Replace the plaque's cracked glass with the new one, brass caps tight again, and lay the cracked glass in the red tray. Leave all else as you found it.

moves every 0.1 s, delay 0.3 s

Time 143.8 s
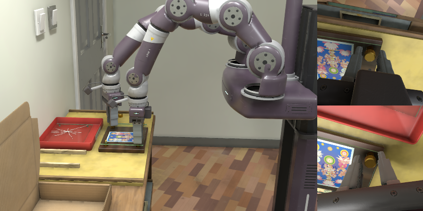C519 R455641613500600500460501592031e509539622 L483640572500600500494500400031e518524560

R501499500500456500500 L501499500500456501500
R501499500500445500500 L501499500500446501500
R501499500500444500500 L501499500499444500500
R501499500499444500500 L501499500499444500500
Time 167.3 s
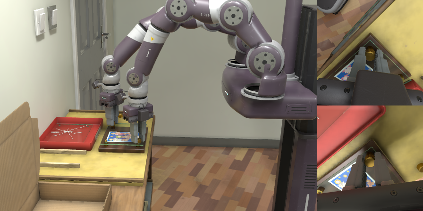C519 R455641613500600500549500587020e510540622 L483641572500600500416500445020e518524560

R501499499501555500500 L501499500501555499500
R501499499500554500500 L501499500500554499500
R501499499500555500500 L501499500500555500500
R501499499500556500500 L501499500500556500500
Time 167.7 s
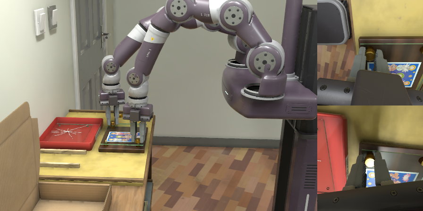C519 R455641613500600500599500514020e510540622 L483641572500600500406500533020e518524560

R501499499500556500500 L501499500500556499500
R501499499500555500500 L501499500500555499500
R501499500501554500500 L501499500501554500500
R501499500501555500500 L501499500501555500500
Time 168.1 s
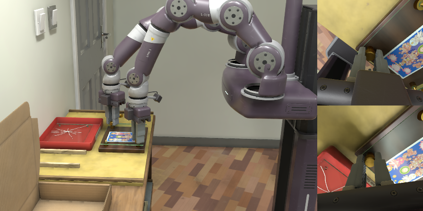C519 R456641613500600500578500437020e510541622 L483641572500600500459500591020e518524560

R500499500501555501500 L501499500500555499500
R500499500501555501500 L501499500500555499500
R500499500501555500500 L501499500501555500500
R501499500501555500500 L501499500501554500500
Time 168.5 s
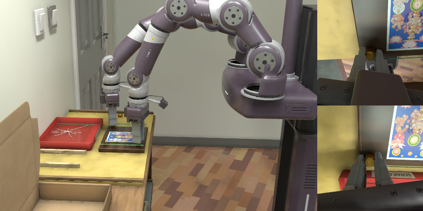C519 R456641613501600500507500400020e510541622 L483641572499600500539500592020e518524560

R501499500501555501500 L501499499500555499500
R501499500501554501500 L501499499500555499500
R501499500500555500500 L501499500500555499500
R501499500500555500500 L501499500500555500500
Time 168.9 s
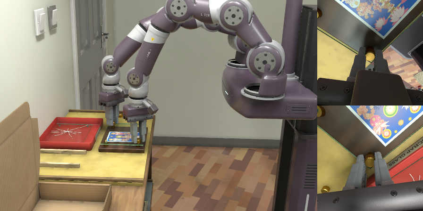C519 R455641613500600500432500427020e510541622 L483641572499600500594500535020e518524560

R501499500501555500500 L501499500501555500500
R501499500501555500500 L501499500501555499500
R501499500500556501500 L502500500500556499500
R501499500500552501500 L502500500500552500500
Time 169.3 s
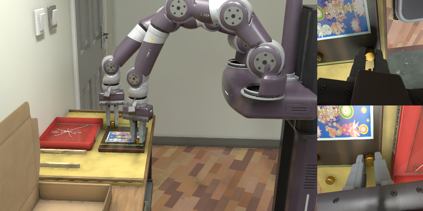C519 R455641613500600500400500499020e510541622 L483641572500600500589500455020e518524560

R501499500500534500500 L502499500500533500500
L500499500501513500500
hold
L500499501
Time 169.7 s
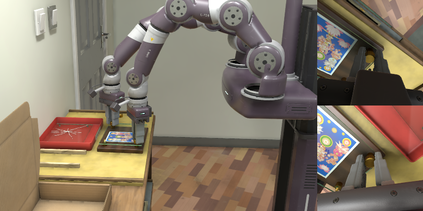C519 R456641613499600500429500571021e510540622 L483641572500600500531500405020e518525560

R501499499500502500500 L500499501500502501500
R501499499500512500500 L500499501500512501500
R501499499500520500500 L500499501500521500500
R501499499500515500500 L500499501501516500500
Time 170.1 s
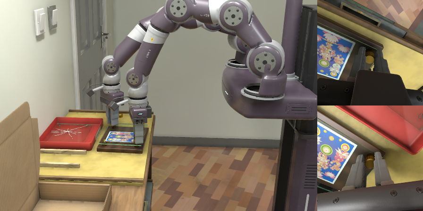C519 R455641613500600500437500578020e510541622 L483641572501600500520500402020e518525560

R501499499500507500500 L500499502501507501500
hold
hold
R502499499500500500515
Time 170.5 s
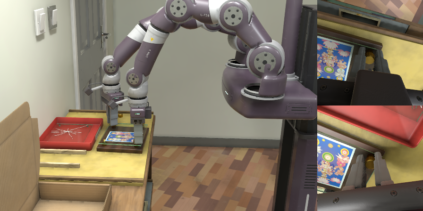C519 R455641613500600500453500588020e510541622 L483641571501600500501500400020e518525560

hold
hold
L500499501
hold
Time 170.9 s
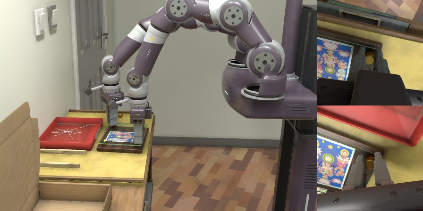C519 R455641613500600501455500589031e510541622 L483641571500600500499500400020e518524560

R504499502
R506499503499496500500
R504499502499477500500
R502499501500457500500
R501499500500447500500
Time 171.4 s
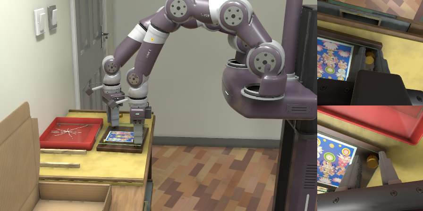C519 R456641613500600501455499589034e510540622 L483641572500600500499500400020e518525560

R501499500500446500500
R501499500499446500500
R501499500499449500500
R501499501500468500500
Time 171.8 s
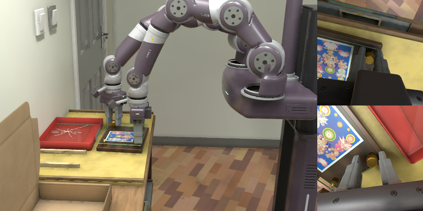C519 R457641614500600500411500545034e510539622 L483641572500600500499500400020e518525560

R501500501500488500500
R501499500
R501499500500500500465
hold
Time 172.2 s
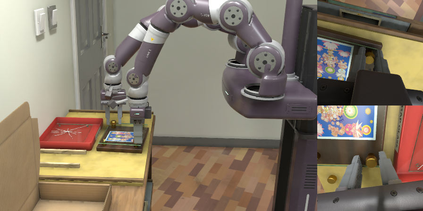C519 R457641614500600500401500488034e510539623 L483641572500600500499500400020e518525560

hold
hold
R501499500500504500500
R501499500500523500500
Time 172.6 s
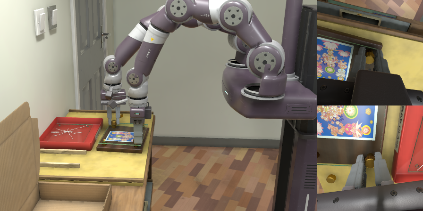C519 R457641614500600500401500488020e510539623 L483641572500600500499500400020e518525560

R501499500500544500500
R502499500500554500500
R502499500501554500500
R502500500501556500500
R501499499500552500500e497499500 Le500501500
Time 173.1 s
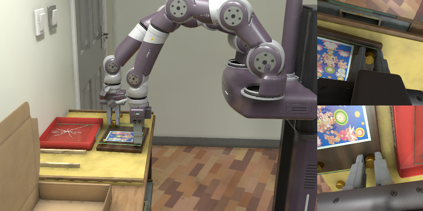C519 R456641614500600500402500521020e510539623 L483641572500600500498500400020e518525560

R502499499500533500500
R502499499500513500500
hold
hold
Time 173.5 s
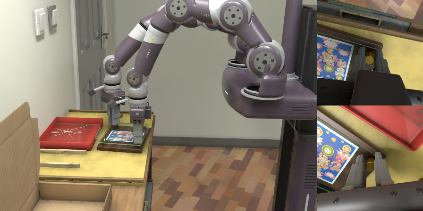C519 R457641614500600500438500579020e510539623 L483641572500600500498500400020e518525560

L500499501500505500500
L500499501501510500500
L500499501501509501500
hold
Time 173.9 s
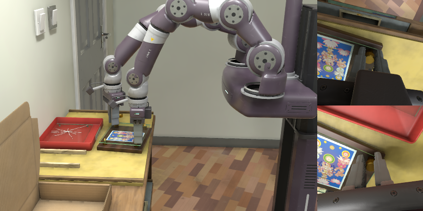C519 R456641615500600501455499589019e510539623 L483641572500600500499500400020e518525560

hold
R502499498499500500521 L500499502500501500520
hold
hold
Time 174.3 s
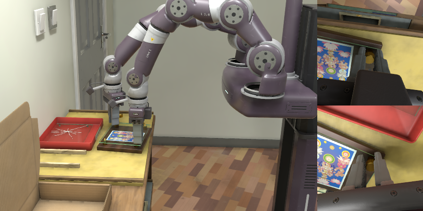C519 R457641615500600501455499589019e510539623 L483641571500600500489500401020e518524560

hold
R500498500500499500500 L501498500
R501491501500495500500 L501491501501497501500
R501483504500489501500 L501484503501493501500
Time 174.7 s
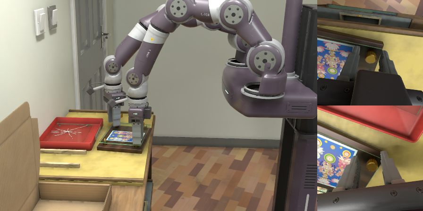C519 R457641614500600500455500590040e510538623 L483641572500600500489500401040e518525560

R502480516500477501500 L502483510500486500500
R503484529500466500500 L502485517499480500500
R503491538500460500500 L502491522499475499500
R504497541500457499500 L501495524499473498500
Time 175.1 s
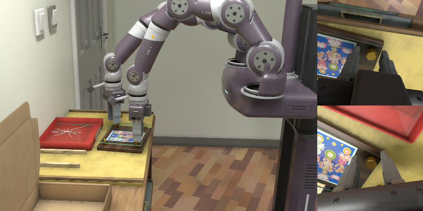C519 R457638615499600500448500586040e511536623 L483637572499600501493501400040e520522560

R503498540500453499500 L502498526499472498500
R503499538500451500500 L502499529499472499500
R504499535500449500500 L503499533499471499500
R504499531501447500500 L502499538499471500500
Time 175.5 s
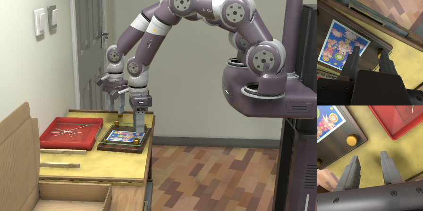C519 R457633630499600500411499545040e511531632 L483633581501600500528499404040e521521565

R502500527501446501500 L502500543499472501500
R502501523500446500500 L502500547500473502500
R502503519500445500500 L502499551501474502500
R502504516501446500505 L502500553502475503505
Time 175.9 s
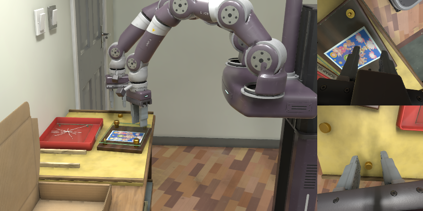C519 R458633645499600500404499471040e512531641 L483633596503600499565497424040e522524573

R502506511501447500500 L502503552502475503500
R502508508500449500500 L501507548502475502500
R501510504500452500500 L501513531501475501500
R501510500500457500500 L501517514500476500500
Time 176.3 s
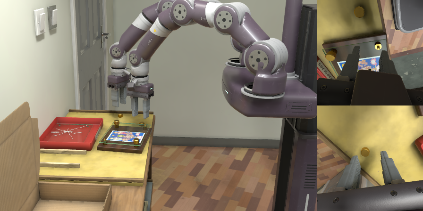C519 R459635654499600500454499411044e512532646 L484633618500600499589499455044e525531585

R501505498500473500500 L501512504500485499500
L501503500501495500500
R501498499501499500500
L501499498
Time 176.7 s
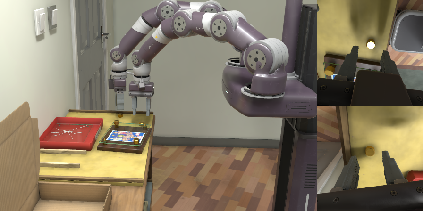C519 R459639657500600499524499403045e511536648 L484639632500600499600500490045e525542593

R501499499500500500500 L500499498500500500500
L500499499
hold
hold
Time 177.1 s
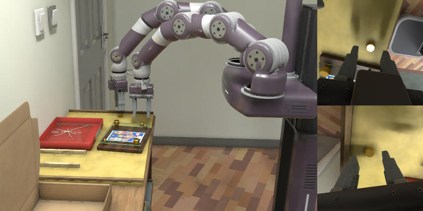C519 R459640657500600500532500405045e511536647 L484640633500600500600500495045e525543593

hold
L501499498
hold
L501498498
hold
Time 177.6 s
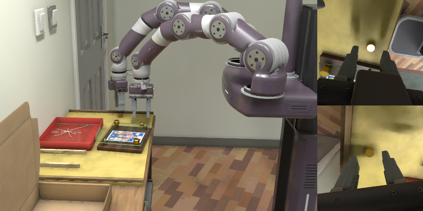C519 R459640657500600500532500405045e511536647 L484640633500600500600500495045e525543593

hold
hold
R502510499 L502511499
R502521500500500500489 L503522499500500500489
R502521500 L502522499
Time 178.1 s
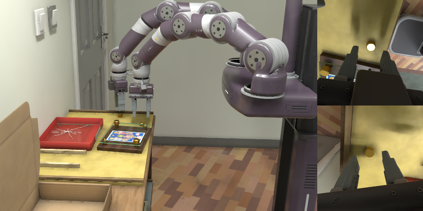C519 R459640657500600500532500405045e511536647 L484639632500600500600500495045e525542593

R501514500 L500514500
R502507499 L501506499
R501501499500500501466 L502501499501500500466
hold
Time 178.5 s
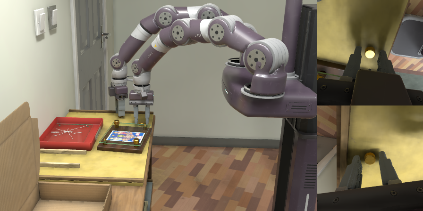C519 R459647657501600499532499405034e509542648 L484647632500600499600500495034e525548594

R501498499
hold
R501498499 L500498499
R501493499 L500490499500500501500
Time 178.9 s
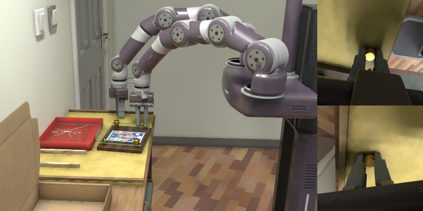C519 R459649657500600499532499405020e509543648 L484648632500600500600500495020e524549594

R501488499501499500500 L501481499501498501500
R501484499501494501500 L501472499501490501500
R501483499501487502500 L499467496501479501500
R500482499501481502500 L493470485500468500500
R500483499501478502500 L487477474500459499500
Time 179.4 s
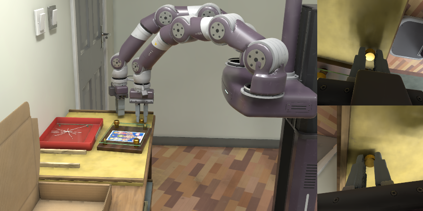C519 R459646657500600500533500406020e510541648 L484643632499600501600501498020e525546593

R501483497501475502500 L482487466499453499500
R502483495501473502500 L480496463499450499500
R505484492502471502500 L480500462499448499500
R507487489502470501500 L481500464499447499500
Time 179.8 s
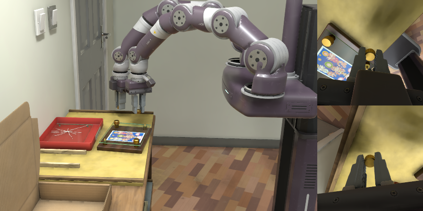C519 R459639657496600501559503419020e512535647 L480632625499600501588501548020e525535588

R510491485502468500500 L482499465499446500500
R512494482501467499500 L483499467499445500500
R514497479501466498500 L484499470499446500500
R515499476501465498500 L485499472498445501500
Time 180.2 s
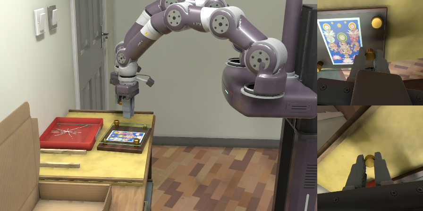C519 R461633653493600501588506453020e514528645 L471632609501600500528500596020e519534580

R516499474501464498500 L487500474498446501500
R518499473501463498500 L488499477499446501500
R520499471501462498500 L489499479500447501500
R520499469500463498500 L490499481499448501500
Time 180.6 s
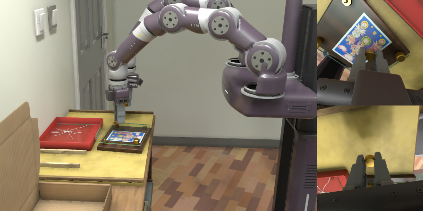C519 R466632645495600500600505496020e517524641 L465632598502600499458501591020e515534573

R521500468500463498500 L491499483499449501500
R521500467500462498500 L491499483499450502500
R521499468500462498500 L492499483499451502500
R520499469500463498500 L492499484500453501500
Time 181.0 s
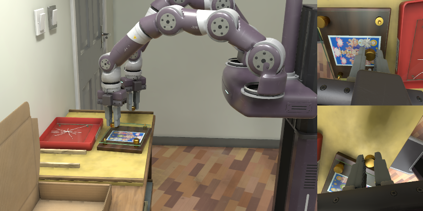C519 R475632631498600500583502556020e519520633 L459632588502600500403502524020e512535567

R518500472499465499500 L492500485500455501500
R516501476499467499500 L493501486499457501500
R511502483499471500500 L495502489499460501500
R508503489500476500500 L496503492500465501500
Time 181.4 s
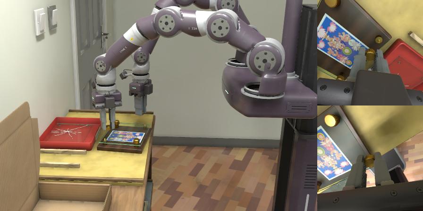C519 R484633618500600501541499591020e522518625 L455632581501600500411501454020e510536563

R504502495500486500500 L498502495500478500500
hold
R501499500
R501499500500500500500
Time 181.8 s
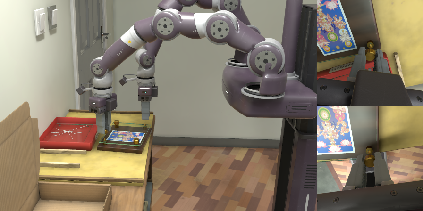C519 R488634611500600501502499600020e524517620 L453634576500600500448500414020e508538560

hold
hold
L501499501
R501500501
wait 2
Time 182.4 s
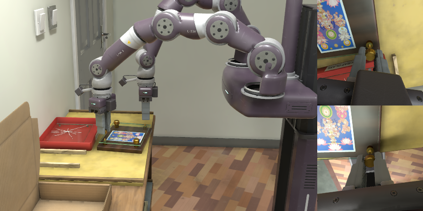C519 R488634611500600500500500600020e524517620 L452634576501600500451500413020e508538560

hold
R499506500 L503506500
R498512500 L504512499
R499512500 L503512499
R500508499 L502508500
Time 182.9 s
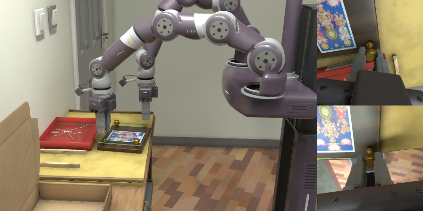C519 R488634611500600500500500600020e524518620 L452634576501600500451500413020e508538560

R501505499 L502506500
R501504500500503501500 L502504500500504500500
R501502500500523501500 L501502500500523500500
R500500500500544500500 L501501500500543500500
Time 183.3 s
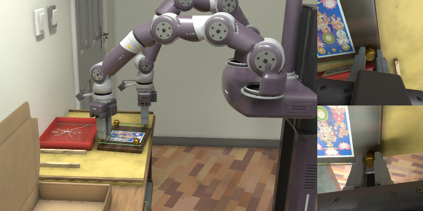C519 R487639611501600500500500600020e522522619 L453639576501600500451500413020e508541561

R500500500500553500500 L501501500501553500500
R500500500500555500500 L501501500501556500500
R500500500500556500500 L501501500500556499500
R500500500501556500500 L501501500500556499500
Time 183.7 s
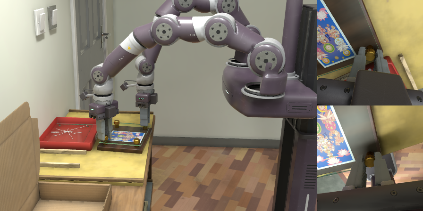C519 R487640611500600500533500594020e521523619 L453640576500600500425500434020e507542561

R500500499501556500500 L501501500501556499500
R500500499501555500500 L501501500501556499500
R500500499501555500500 L501501500500556499500
R500500499500556500500 L501501500500556500500
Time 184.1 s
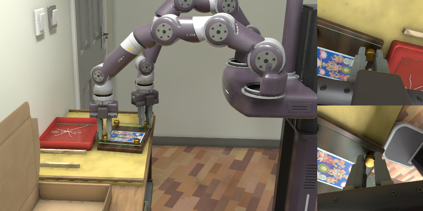C519 R487640611500600500587500549020e521523619 L453640576500600500400500500020e507542561

R500500499500556500500 L501501500500556500500
R499500499500556500500 L500501500500557499500
R499500499501556501500 L500501500500557499500
R499500499501556501500 L500501500501556500500
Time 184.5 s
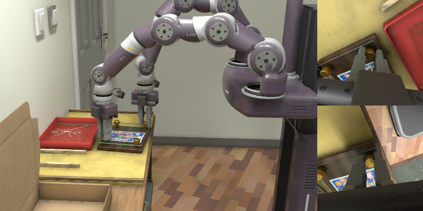C519 R487640611500600500592500461020e521523619 L453640576500600500439500579020e507542561

R499500500500556500500 L501501500501556500500
R499500500500556500500 L501501500500556500500
R499500500500556501500 L501501500500556499500
R499500500501556501500 L501501500500557499500
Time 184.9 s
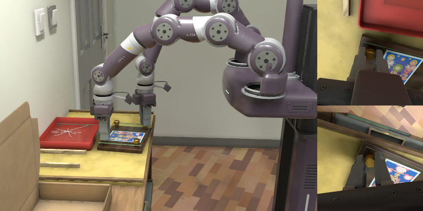C519 R487640611500600500533500405020e521523619 L453640576500600500518500598020e507542561

R499500500501555501500 L501501500500556500500
R500500500501556501500 L501501500501557499500
R500500500500556500500 L501501500501556499500
R500500500500556500500 L501501500500556500500
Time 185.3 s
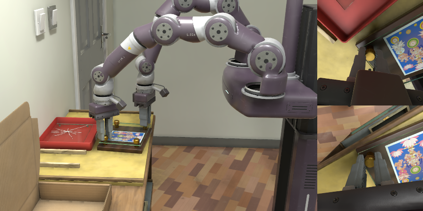C519 R487640611500600500453500412020e521523619 L453640576500600500585500553020e507542561

R500500500501556500500 L501501500500556500500
R500500500501555500500 L501501501500556500500
R500500500501555500500 L501501500500556500500
R500500500501555501500 L501501500501556499500
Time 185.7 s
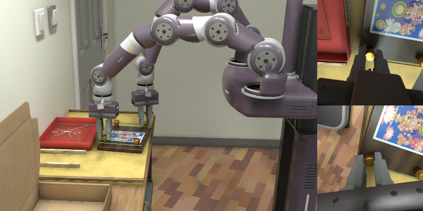C519 R487640611500600499403500476020e521523619 L453640576500600500596500473020e507542561

R500500500501556501500 L502501500501556499500
R500500500500552500500 L502501500500553500500
R501500500500533500500 L502501500500533500500
L502501500500512500500
